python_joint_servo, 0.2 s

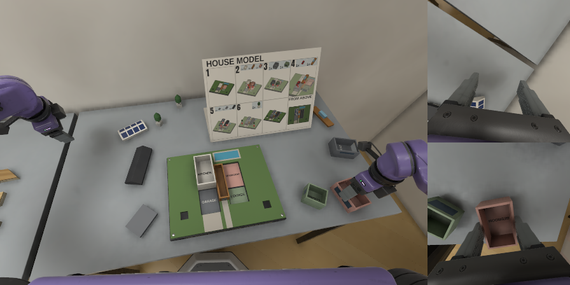R joints 110 108 57 125 47 98 -27, 335 -443 845, 0 0 -100, 29 -96 0, 59. L joints 139 71 30 98 -74 -72 -18, 544 483 933, 31 16 -94, 81 46 35, 76. Torso joints 729. Base. Head -1 55. Camera 122 -2 1434, 57 -1 -82, -3 -100 0
right.servo_j([1.916, 1.878, 0.991, 2.183, 0.819, 1.716, -0.468])
right.gripper.move(0.059)
left.servo_j([2.419, 1.245, 0.515, 1.703, -1.288, -1.255, -0.305])
left.gripper.move(0.076)
torso.move(0.729)
base.move(0.000, 0.000, 0.000)
head.move(-0.025, 0.959)

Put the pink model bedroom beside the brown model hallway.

right.servo_j([1.917, 1.880, 1.002, 2.186, 0.818, 1.731, -0.475])
right.gripper.move(0.052)
